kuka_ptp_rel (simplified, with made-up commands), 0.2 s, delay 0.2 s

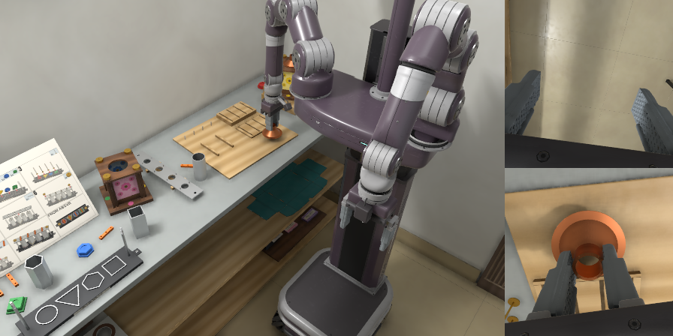R joints 121 51 49 77 4 3 -35, -102 -467 71, 0 0 -100, 100 2 0, 30. L joints 3 13 30 109 0 29 -3, 388 206 332, 0 0 -100, 0 100 0, 94. Torso joints 902. Base. Camera 1062 460 1108, -57 -51 -65, -66 75 -1

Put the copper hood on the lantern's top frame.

R: PTP_REL {A1 -0.10, A2 -8.88, A3 -1.02, A4 6.61, A5 -1.11, A6 3.31, A7 1.21}
R: GRIP(0.4)
L: PTP_REL {A1 -0.09, A2 -0.03, A3 -0.01, A4 0.02, A5 -0.04, A6 0.01, A7 0.12}
